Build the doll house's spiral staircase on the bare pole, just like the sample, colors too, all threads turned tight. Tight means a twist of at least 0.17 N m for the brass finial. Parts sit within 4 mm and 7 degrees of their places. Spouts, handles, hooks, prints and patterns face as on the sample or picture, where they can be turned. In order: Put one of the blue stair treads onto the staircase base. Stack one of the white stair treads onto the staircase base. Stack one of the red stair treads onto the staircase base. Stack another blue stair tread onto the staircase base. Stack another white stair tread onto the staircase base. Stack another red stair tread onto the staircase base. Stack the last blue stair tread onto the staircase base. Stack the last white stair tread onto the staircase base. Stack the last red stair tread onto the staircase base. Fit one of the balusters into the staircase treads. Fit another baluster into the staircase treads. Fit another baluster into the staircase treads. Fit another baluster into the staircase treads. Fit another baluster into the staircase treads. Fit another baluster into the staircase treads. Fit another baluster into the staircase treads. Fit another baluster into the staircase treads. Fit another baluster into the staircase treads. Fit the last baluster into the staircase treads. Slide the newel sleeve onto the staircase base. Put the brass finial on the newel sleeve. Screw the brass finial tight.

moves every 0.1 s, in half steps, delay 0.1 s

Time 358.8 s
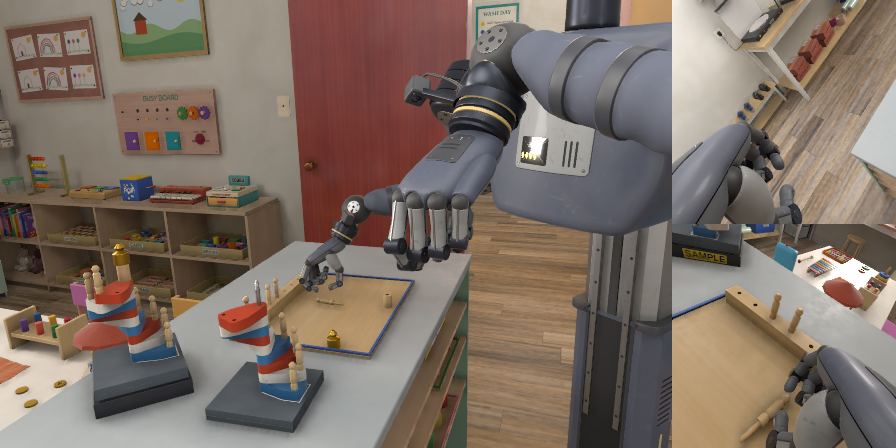C515 R488627555508594466400509501012t517528606i517566608m507544575r490540566l479539560e584559559 L521547374500600500575500566009t518470606i518436607m507456574r490460566l478461559e584517325

R494498492502470504500
R497500493502468504500
R496500495500468504500
R496500495500468504500
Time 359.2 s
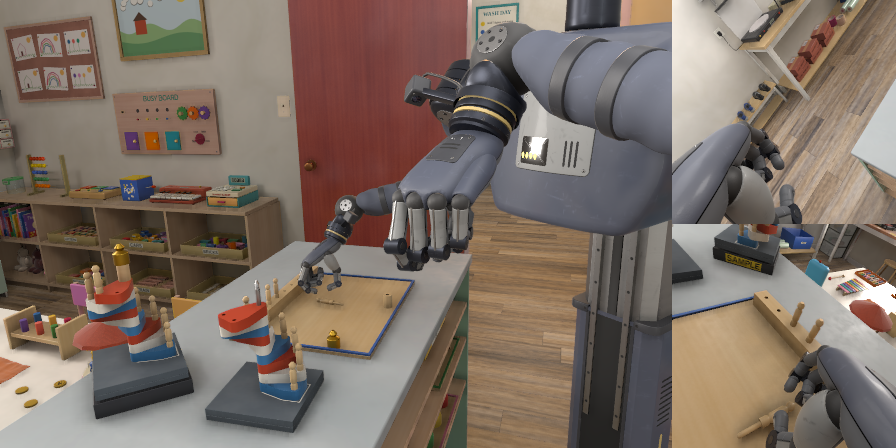C515 R487627553513594469403506475012t517528606i517566608m507544575r490540566l479539560e578559561 L521547374500600500575500566009t518470606i518436607m507456574r490460566l478461559e584517325

R496500495500468504500
R498500496500468504500
R498498496499468503500
R499498498499468503500
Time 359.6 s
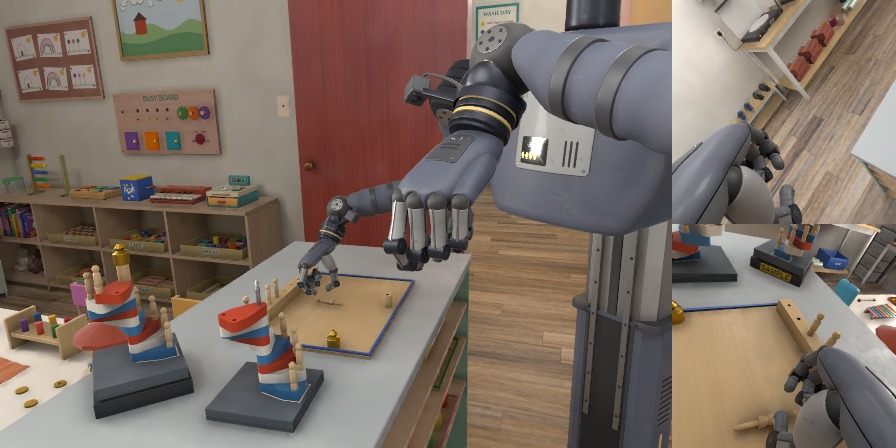C515 R486627552518595473412503453012t517528606i517566608m507544575r490540566l479539560e572559563 L521547374500600500575500566009t518470606i518436607m507456574r490460566l478461559e584517325

R498500501499468503500
R499500503498468501500
R502500504497466499500
R502500506497464499500
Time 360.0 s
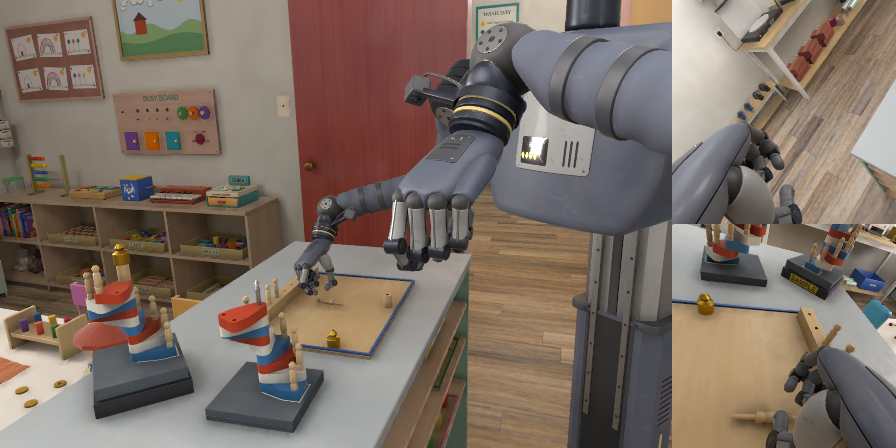C515 R486627553522595476424501435012t517528606i517566608m507544575r490540566l479539560e566559564 L521547374500600500575500566009t518470606i518436607m507456574r490460566l478461559e584517325

R502500506497464499500
R502500506497466499500
R502500506497470497500
R502500504498478496500
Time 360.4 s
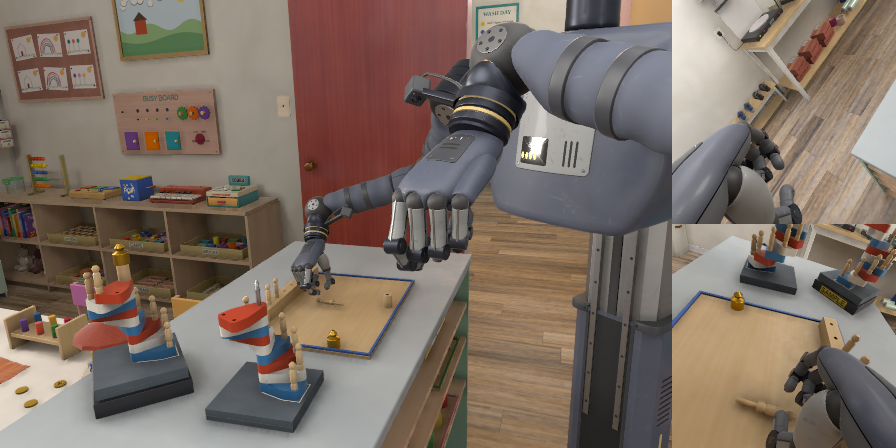C515 R487627554528594480443500418012t517528606i517566608m507544575r490540566l479539560e557558565 L521547374500600500575500566009t518470606i518436607m507456574r490460566l478461559e584517325

R501500502499486498500
hold
hold
hold
R501512497
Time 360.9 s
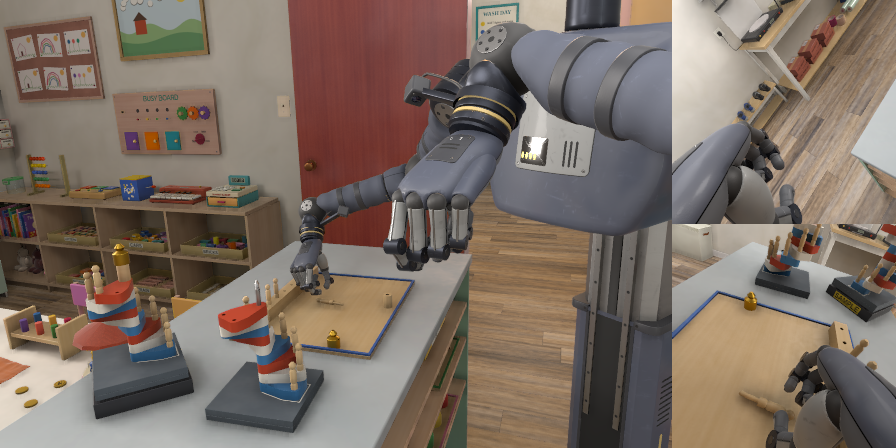C515 R488627555531593482450500413012t517528606i517566608m507544575r490540566l479539560e552557565 L521547374500600500575500566009t518470606i518436607m507456574r490460566l478461559e584517325

R503524497500502500500
R501528497
R500526500
R500524500
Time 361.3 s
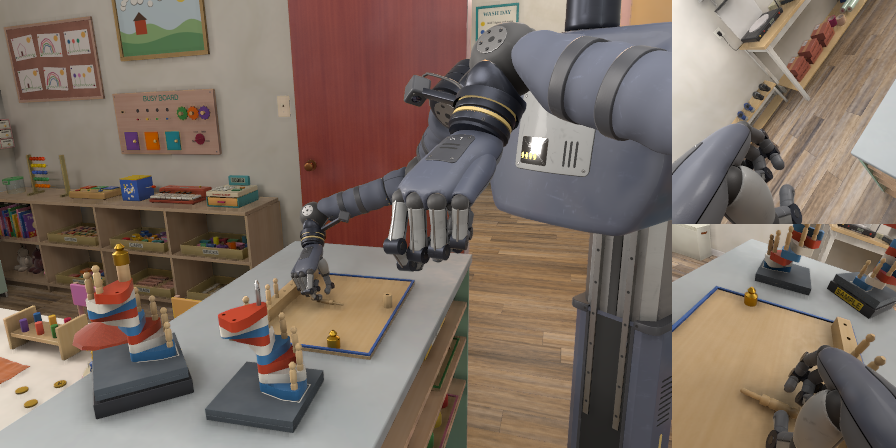C515 R488631554531593482450500414012t517528606i517566608m507544575r490540566l479539560e551559564 L521547374500600500575500566009t518470606i518436607m507456574r490460566l478461559e584517325

R502520499
R500512500
R500504500
hold
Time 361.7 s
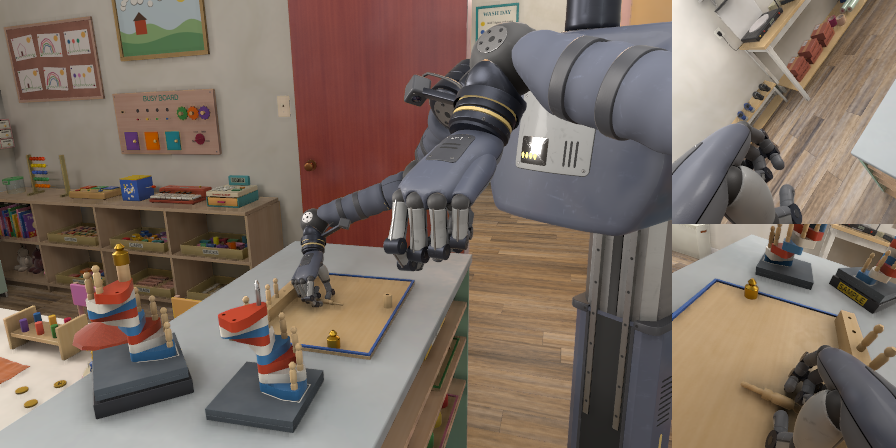C515 R488634554531593482450500414012t517528606i518566608m507544575r490540566l479539560e550560562 L521547374500600500575500566009t518470606i518436607m507456574r490460566l478461559e584517325

Rt500503500i500496500
Rt500504500i500495500
hold
Rt500504500i501495500
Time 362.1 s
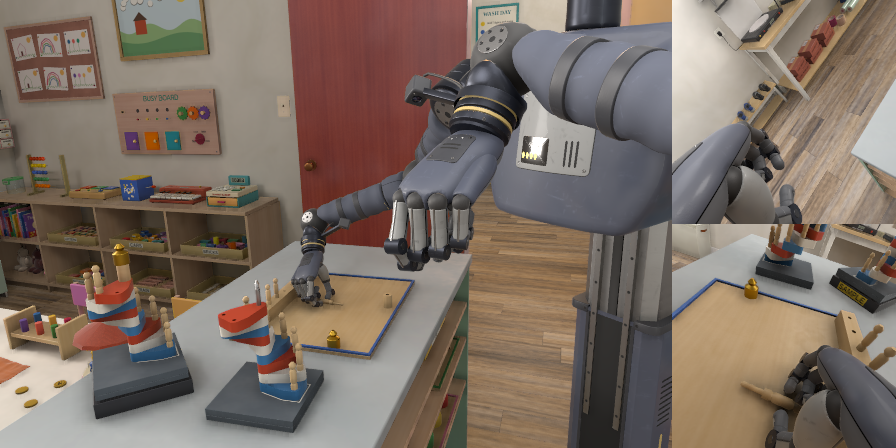C515 R488634554531593482450500414009t518529606i518563608m507544575r490540566l479539560e550560562 L521547374500600500575500566009t518470606i518436607m507456574r490460566l478461559e584517325

Ri501495500
Rt500503500i501495500
Rt499503500i500495500
Rt499504500i500495500
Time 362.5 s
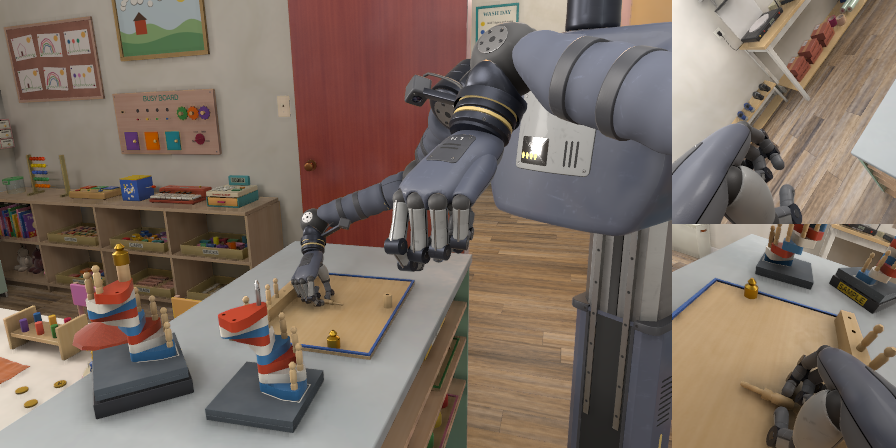C515 R488634554531593482450500414004t518532606i519558608m507544575r490540566l479539560e550560562 L521547374500600500575500566009t518470606i518436607m507456574r490460566l478461559e584517325

Rt499504500i500495500
Rt500501499i500499499m500500499
Rt500503498i501497497m500500497r500500498l500500498
Rr500500497
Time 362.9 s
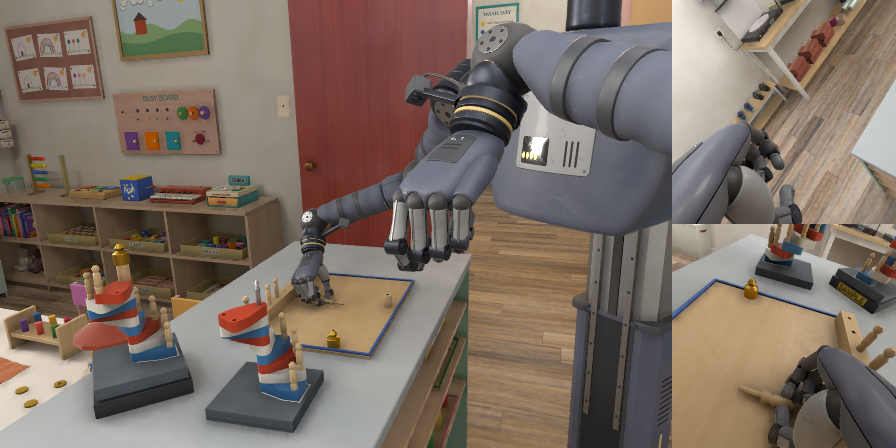C515 R488634554531593482450500414002t518533606i519556608m507544574r490540566l479539559e550560562 L521547374500600500575500566009t518470606i518436607m507456574r490460566l478461559e584517325

Rt500504499i501496499m500500497l501500497
Rt500503499m500500497r500500497
Rm500500497r500500497l501500498
Rm500500497l500500498
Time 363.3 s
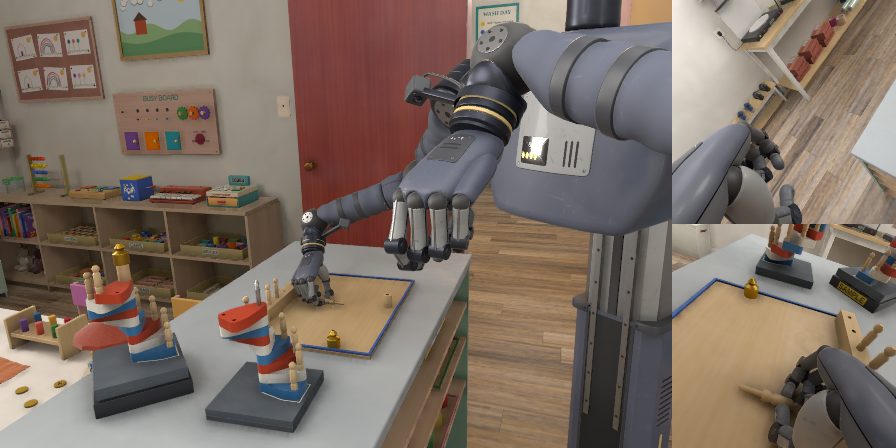C515 R488634554531593482450500414001t518534606i519556608m507544570r490540562l479539556e550560562 L521547374500600500575500566009t518470606i518436607m507456574r490460566l478461559e584517325

Rm500500497r500500497l500500498
R502502499
R502496499m500500497r500501498l500501498
R502490499
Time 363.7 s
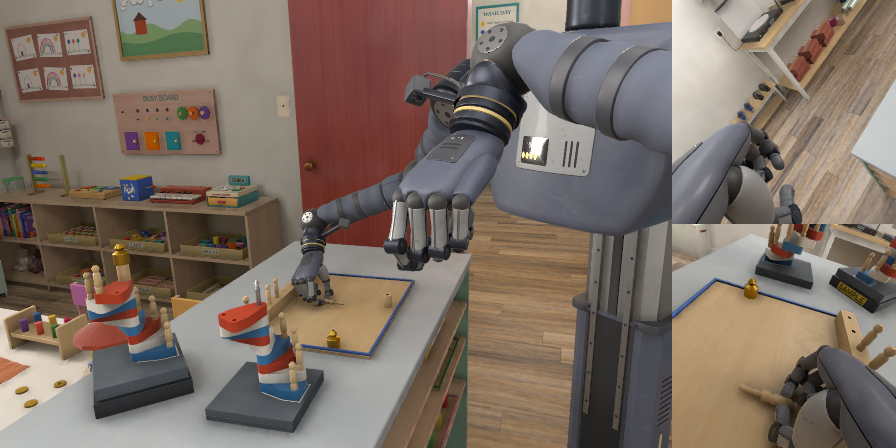C515 R488634554531593482450500414001t518534606i519556608m507544567r490540560l479540554e550560562 L521547374500600500575500566009t518470606i518436607m507456574r490460566l478461559e584517325

R500484500t500502499
R500480500t500501499i500497498m500500501r500502500
R498476501502500504500r500501501l500500501e512484512
R497470503506500508500m500500502
